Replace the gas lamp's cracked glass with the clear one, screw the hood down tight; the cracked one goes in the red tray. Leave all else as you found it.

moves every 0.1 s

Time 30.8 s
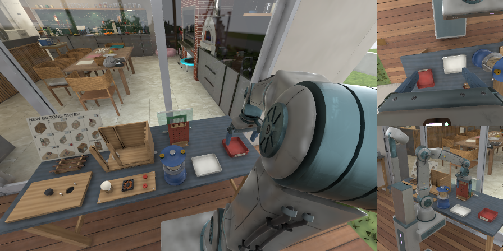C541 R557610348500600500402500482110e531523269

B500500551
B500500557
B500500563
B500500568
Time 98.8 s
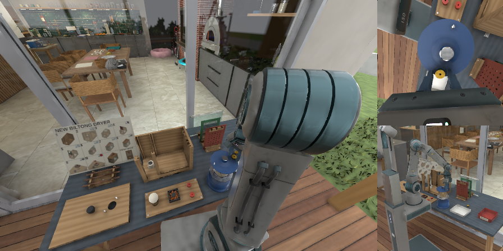C541 R556638347500600500447500585035e530524284

R500500500500558500500
R500500500500558500500
R500500500500559500500
R500500500500559500500
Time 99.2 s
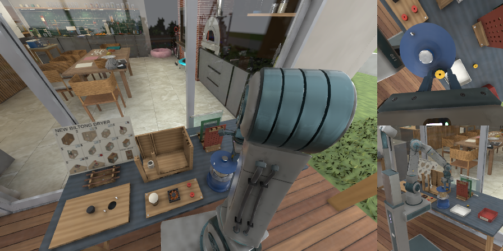C541 R557638347500600500527500596035e529524285

R500500500500558500500
R500500499501558500500
R500499500501559500500
R500499500500559501500e495501501
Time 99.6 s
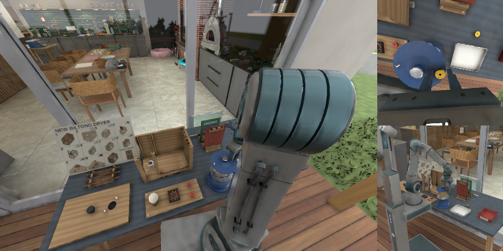C541 R556638347500600500589500546035e529524284

R500500501500557501500
R500500500500547500500
R500500499500535500500
R500500500500519500500
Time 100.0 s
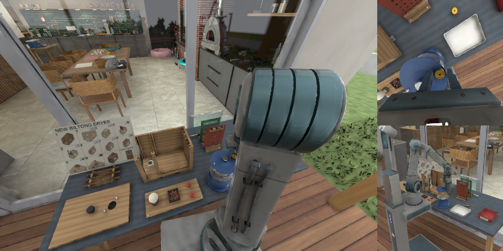C541 R557637347500600500598500481035e527524285

hold
hold
hold
R500500499
